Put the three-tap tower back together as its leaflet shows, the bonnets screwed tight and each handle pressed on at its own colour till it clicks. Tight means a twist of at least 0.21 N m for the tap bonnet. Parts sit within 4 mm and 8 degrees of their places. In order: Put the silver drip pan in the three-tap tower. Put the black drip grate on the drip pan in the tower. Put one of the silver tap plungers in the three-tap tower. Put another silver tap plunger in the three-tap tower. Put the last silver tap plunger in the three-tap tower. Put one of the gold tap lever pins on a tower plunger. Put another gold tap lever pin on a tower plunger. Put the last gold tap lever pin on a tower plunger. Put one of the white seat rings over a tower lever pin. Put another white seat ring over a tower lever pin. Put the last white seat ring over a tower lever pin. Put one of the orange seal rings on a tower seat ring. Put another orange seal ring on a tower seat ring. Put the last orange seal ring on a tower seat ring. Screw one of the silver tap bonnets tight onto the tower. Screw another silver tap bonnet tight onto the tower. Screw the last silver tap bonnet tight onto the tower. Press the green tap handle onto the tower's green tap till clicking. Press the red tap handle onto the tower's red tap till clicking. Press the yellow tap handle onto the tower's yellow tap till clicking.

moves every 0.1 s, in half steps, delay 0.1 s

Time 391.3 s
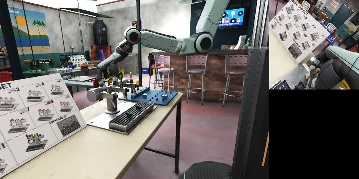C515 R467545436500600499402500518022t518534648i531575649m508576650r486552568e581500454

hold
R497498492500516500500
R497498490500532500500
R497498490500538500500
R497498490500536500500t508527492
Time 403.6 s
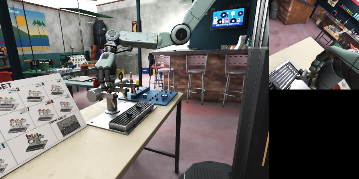C515 R468545436500600500470500405022t520534649i531574650m508577650r486550572e558488464

R500498500500528500500r500501497
R500498498500536500500
R500498498502538502500t504524493i498490497m500488496r500501498
R500498500502528502500t506527491i498490496m499486494
Rt508530490i498489496m499484494
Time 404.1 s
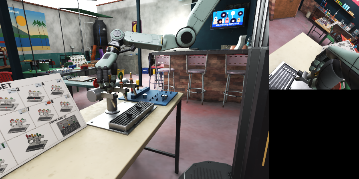C515 R468545435501600500451500413022t516534649i531572649m508578650r486551568e565492462

R498498500t510530490m499483493
hold
R498498500500502500500
R498498500500514500500
R498498500500528500500t511530489
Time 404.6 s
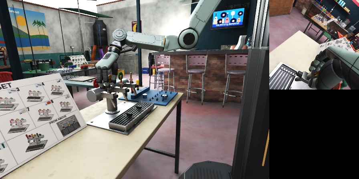C515 R468545435500600500444500417021t516534649i532572649m509578650r486551567e567493462

R498498500500538500500
R496498502498540500500
R496498502498528502500t506528490m498482493
R496498502500512502500
hold
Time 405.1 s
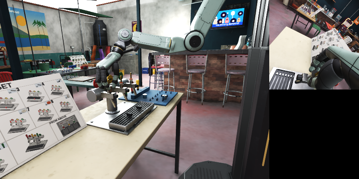C515 R468545435500600499423499436019t519536648i531570649m509579651r486551567e574497461

hold
R494496505502514500500
R493496507502524500500
R493496507502528500500
R493496509502526500500
